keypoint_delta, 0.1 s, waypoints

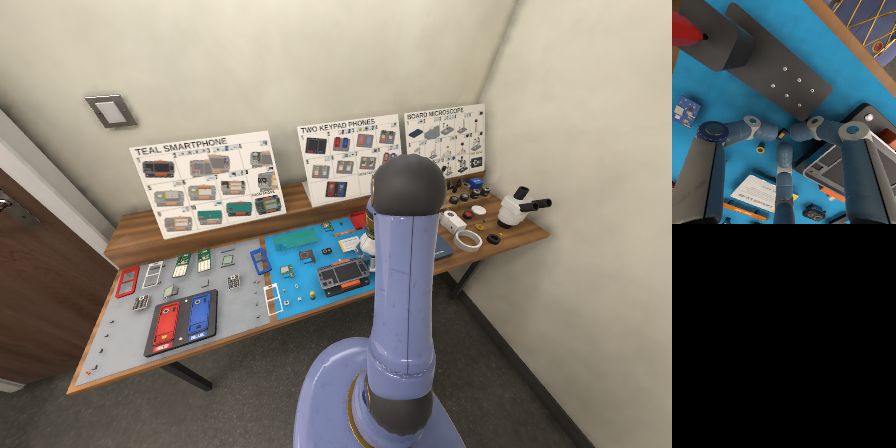R 122 648 481, 1 100 0, -90 1 -44, 16, tips 0 -16 133, 14 8 133, -13 8 132. Base. Camera 648, 0 69 72, 100 0 0

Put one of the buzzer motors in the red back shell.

R500499500491500496509500504t500505500i496497500m504497500 B500500500
